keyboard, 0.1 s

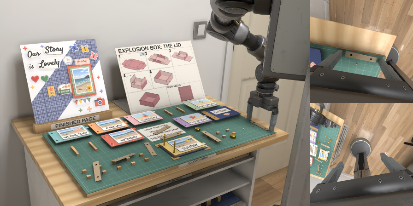R 605 130 1012, 0 100 0, 95 0 -30, 110. L 444 578 1292, 0 100 0, 51 0 -86, 110. Base. Camera 1448, 1 37 93, 100 -3 0

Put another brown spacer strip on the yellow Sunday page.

-
